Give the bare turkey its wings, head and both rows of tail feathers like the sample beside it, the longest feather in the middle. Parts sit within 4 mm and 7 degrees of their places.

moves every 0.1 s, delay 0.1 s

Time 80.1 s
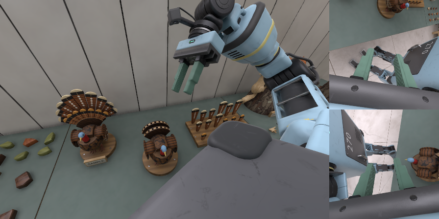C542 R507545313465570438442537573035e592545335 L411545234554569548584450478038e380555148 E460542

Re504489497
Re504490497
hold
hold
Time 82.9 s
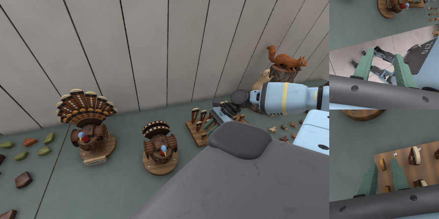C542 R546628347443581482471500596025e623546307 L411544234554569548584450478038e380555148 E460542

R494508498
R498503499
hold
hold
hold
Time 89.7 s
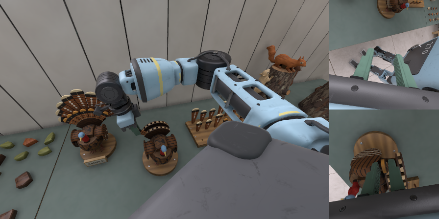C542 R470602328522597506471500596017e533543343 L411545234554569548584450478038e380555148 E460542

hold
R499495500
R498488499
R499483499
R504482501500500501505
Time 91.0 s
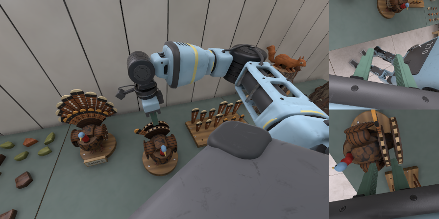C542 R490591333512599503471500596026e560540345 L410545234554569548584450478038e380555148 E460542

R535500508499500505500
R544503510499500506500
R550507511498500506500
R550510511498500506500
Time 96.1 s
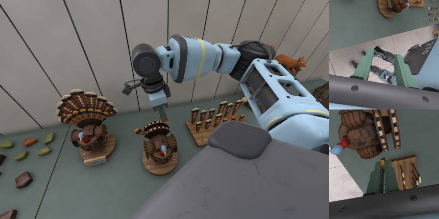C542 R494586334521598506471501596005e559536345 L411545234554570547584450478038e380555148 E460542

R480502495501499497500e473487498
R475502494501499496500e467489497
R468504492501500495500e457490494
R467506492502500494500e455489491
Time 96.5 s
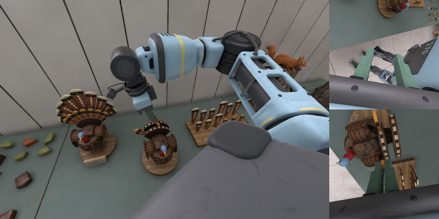C542 R483586331527596507471501596005e540529343 L411545234554570548584450478038e380555148 E460542

R472506494502500495500e462490490
R483510496501500497500
R494510499500500499500
R501509500500500499500
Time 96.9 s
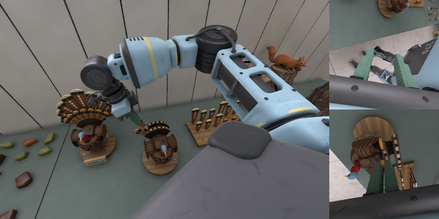C542 R473590328534594510471501596005e529528340 L411545234554569548584450478038e380555148 E460542

R502505501
hold
R500500500
hold
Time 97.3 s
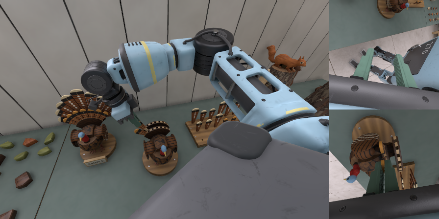C542 R473592328534593510471501596005e529529340 L411545234554569548584450478038e380555148 E460542

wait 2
R501501501
R502502501
R502503501
R502504501
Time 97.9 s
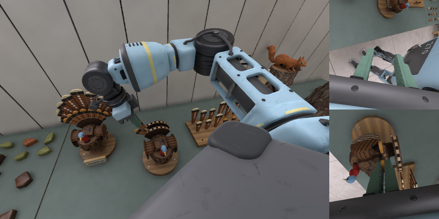C542 R473592329534593510471501596005e529529340 L411545234554569548584450478038e380555148 E460542

R503504501
R503504500
hold
hold
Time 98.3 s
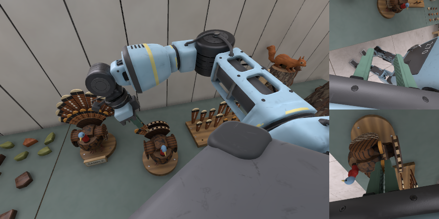C542 R475594329534593510471501596005e530530341 L411545234554569548584450478038e380555148 E460542

hold
R502504501
R505508502
R505509502
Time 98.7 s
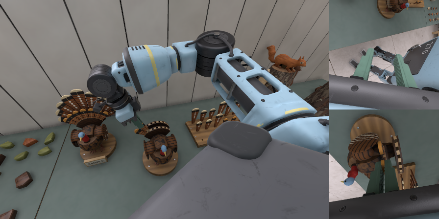C542 R475595329534593510471501596005e531531341 L411545234554569548584450478038e380555148 E460542

R504506501500500500512
R502503500
hold
hold
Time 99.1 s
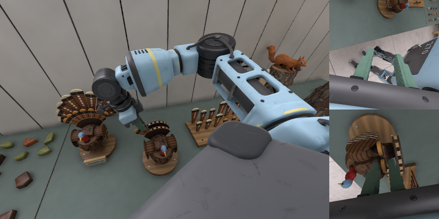C542 R477597330534593510471501596017e532532342 L411545234554569548584450478038e380555148 E460542

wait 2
R498495500
R496489499
R497486499500500501500
R500486500500500501503
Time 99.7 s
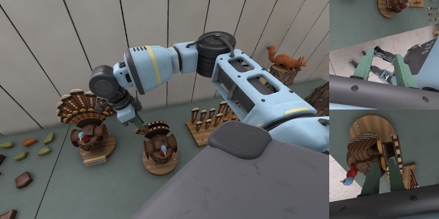C542 R476594329534594510471501596017e532530341 L411545234554569548584450478038e380555148 E460542

R511491503500500502500e515494502
R523498505499500503507e529497505
R536506509499500504500e543503507
R545511511499500504500e552507506
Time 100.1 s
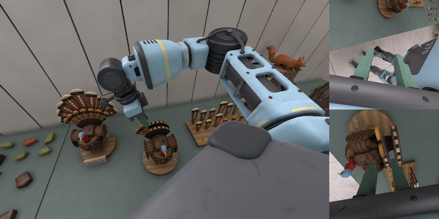C542 R485592332530595509471500596026e543530343 L411545234554569548584450478038e380555148 E460542

R549514512499500504500e558510503
R549515512499500504500e559514499
R548516511498501505500e560513493
R549516511498500505500e561515488
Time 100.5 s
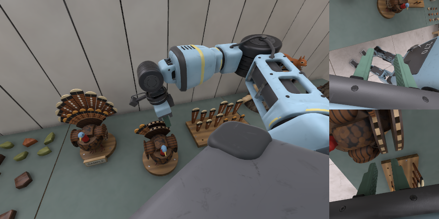C542 R503598336524597507471500596026e562533344 L411544234554569548584450478038e380555148 E460542

R549515511499500505500e559516483
R550518511499500504500e556519479
R548514512499500504500
R549516511499500504500
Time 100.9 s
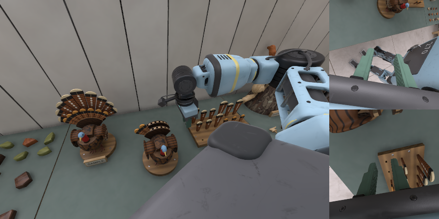C542 R527605342516599504471500596026e595542334 L411544234554569548584450478038e380555148 E460542

R549516511499500505500
R549516511499500505500
R549516511499500504500
R549517511499501504500
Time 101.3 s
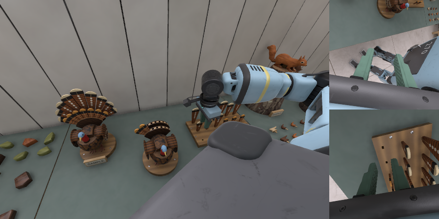C542 R548612347508600502471500596026e615550317 L411544234554569548584450478038e380555148 E460542

R548517511499501504500
R545517511499500504500
R540518510499500504500
R533519508499500503500e511506480
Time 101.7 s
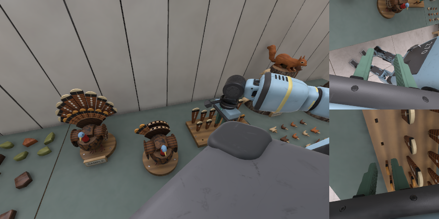C542 R565619351503600501471500596026e624553306 L411544234554569548584450478038e380555148 E460542

R521519505e505506489 Le501498498
R511519503500500501500
R505518502
R502516500
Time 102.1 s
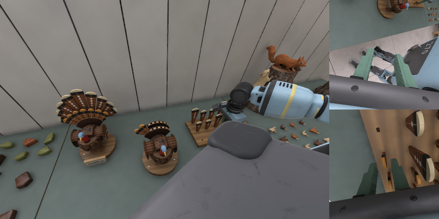C542 R573628354500600500471500596026e626556300 L411545234554569548584450478038e380555148 E460542

R500509500
R500504500
hold
hold
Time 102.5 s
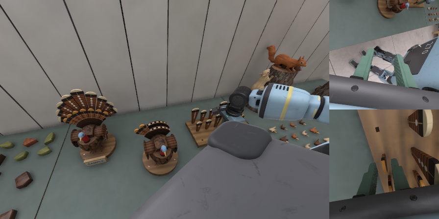C542 R574631354500600500471500596026e626555301 L411545234554569548584450478038e380555148 E460542

R499500500
R498500500500500500474
hold
hold
hold
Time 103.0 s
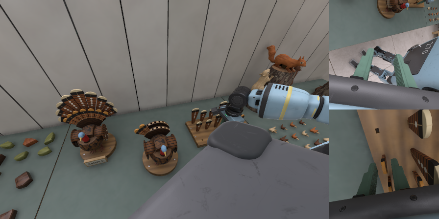C542 R573631354500600500472500596026e626555301 L411545234554569548584450478038e380555148 E460542

hold
hold
hold
hold
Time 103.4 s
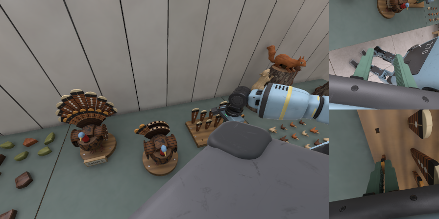C542 R573631354500600500471500596005e626555301 L411545234554569548584450478038e380555148 E460542

R500499500
R500494500
R500488500
R497483499
R491480498500500499500
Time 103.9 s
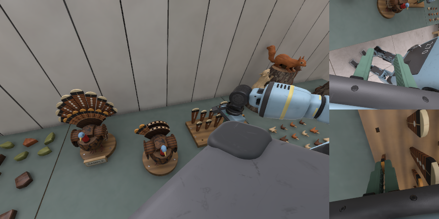C542 R573628354500600500471500596005e626555300 L411545234554569548584450478038e380555148 E460542

R479478496501500498500
R467476493501500497500e490498518
R459476490500500496500
R454477489500500496500
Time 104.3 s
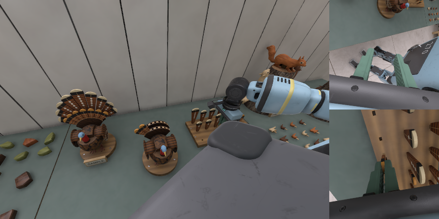C542 R563618351503600501472500596005e622553308 L411545234554570548584450478038e380555148 E460542

R452478489501500497500
R451478489501500497500
R452478489501500496500
R452478489501499496500
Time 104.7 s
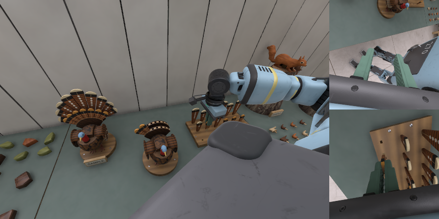C542 R542608346509600503472500596005e609547324 L411544234554570548584450478038e380555148 E460542

R452478489500499496500e455478535
R452478489500500496500e450476532
R452477489501500497500e450477526
R452479488501500497500e447480522
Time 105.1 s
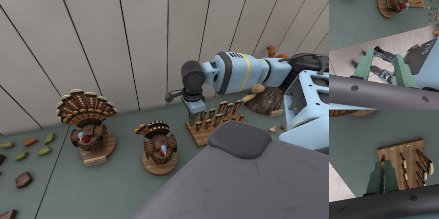C542 R522598341516599504471501596005e587538337 L411545234554570547584450478038e380555148 E460542

R452477489501500497500e445477517
R453480489500500496500
R453478490501500496500
R454481489501500496500
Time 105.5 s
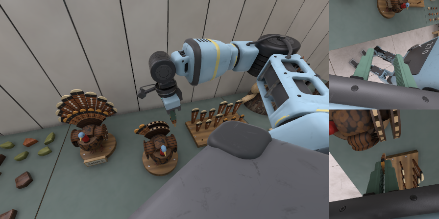C542 R503590337520598506471501596005e569531342 L410545234554570548584450478038e380555148 E460542

R459485490501500497500
R465490491501500498500
R474498494501500498500e469494497
R482506496e477496497
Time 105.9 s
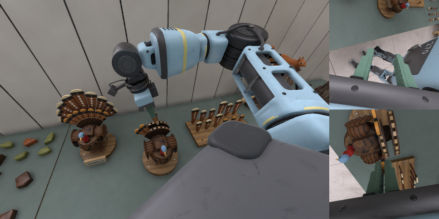C542 R484583332526596507471500596005e544526342 L410545234554570548584450478038e380555148 E460542

R492511499500500499500e489501499
R499513500e498508502
R501509501e500504501
Re501503501
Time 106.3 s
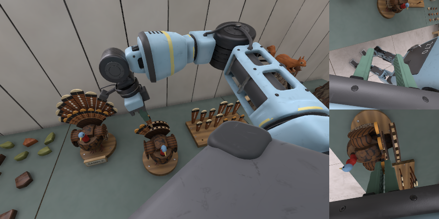C542 R481588331528596507471501596005e541527342 L411545234554569548584450478038e380555148 E460542

hold
R501501500
hold
hold
